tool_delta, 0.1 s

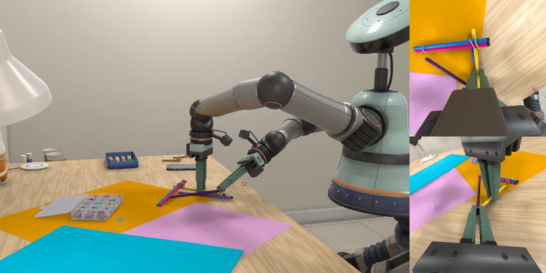R 53 384 1338, -73 50 -47, -36 30 88, 6. L -10 393 1352, -1 100 1, 41 -1 91, 7. Camera 417, 0 17 98, 100 0 0

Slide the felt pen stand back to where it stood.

R498497498499500501494 L500503499500501503493
